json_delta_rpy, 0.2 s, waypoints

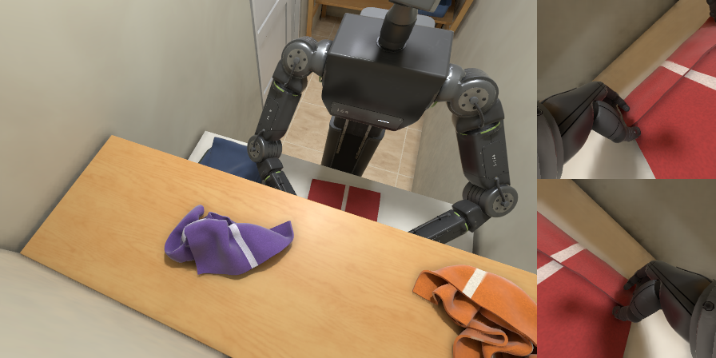R 539 -43 19, 3 7 -100, 100 7 4, 21, tips 13 16 104, 13 63 105, 5 37 62, -8 34 55, -18 33 50. L 512 185 19, 3 -7 -100, -100 3 -4, 20, tips 13 -17 105, 13 -62 106, 5 -36 62, -8 -33 56, -17 -33 50. Base. Camera 686 -35 1009, -41 -22 -89, -37 93 -6

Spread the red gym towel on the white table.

{"right": {"position": {"x": 0.0, "y": 1.0, "z": 9.2}, "rotation": {"roll": 0.2, "pitch": 0.5, "yaw": 1.0}, "index": {"index_x": -0.2, "index_y": -0.7, "index_z": -0.2}, "middle": {"middle_x": 0.0, "middle_y": 0.0, "middle_z": 0.1}, "ring": {"ring_x": 0.0, "ring_y": 0.0, "ring_z": 0.1}, "little": {"little_x": 0.4, "little_y": 0.1, "little_z": -0.7}}, "left": {"position": {"x": 0.5, "y": -0.4, "z": 8.2}, "rotation": {"roll": -0.1, "pitch": 0.0, "yaw": 0.0}, "grip": 0.24, "thumb": {"thumb_x": -0.1, "thumb_y": -0.2, "thumb_z": 0.0}, "index": {"index_x": 0.0, "index_y": 0.4, "index_z": 0.0}, "middle": {"middle_x": -0.1, "middle_y": 0.1, "middle_z": -0.2}, "little": {"little_x": 0.2, "little_y": 0.0, "little_z": 0.1}}, "base": {"forward": 0.2, "left": 0.0, "turn_left": 0.0}}
